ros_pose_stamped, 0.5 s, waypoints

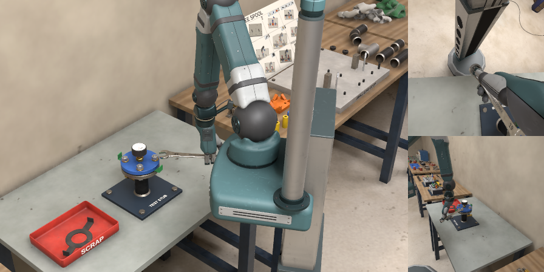R 240 -308 168, 16 -57 -80, -22 77 -60, 0, tips 65 95 80, 23 62 92, 5 58 93. Base. Camera -81 1335 1333, 17 -82 -55, -98 -20 0
pose: {position: {x: 0.2405, y: -0.3077, z: 0.1678}, orientation: {x: -0.132, y: 0.940, z: -0.312, w: 0.043}}
gripper: {position: 0.0000}
thumb: {thumb_x: 0.0653, thumb_y: 0.0945, thumb_z: 0.0801}
index: {index_x: 0.0225, index_y: 0.0623, index_z: 0.0924}
middle: {middle_x: 0.0051, middle_y: 0.0575, middle_z: 0.0935}
base: {forward: 0.0000, left: 0.0000, turn_left: 0.000}

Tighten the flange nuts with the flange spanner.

pose: {position: {x: 0.2668, y: -0.2962, z: 0.1607}, orientation: {x: -0.119, y: 0.942, z: -0.312, w: 0.038}}
thumb: {thumb_x: 0.0645, thumb_y: 0.0958, thumb_z: 0.0790}
index: {index_x: 0.0225, index_y: 0.0609, index_z: 0.0915}
middle: {middle_x: 0.0050, middle_y: 0.0587, middle_z: 0.0925}
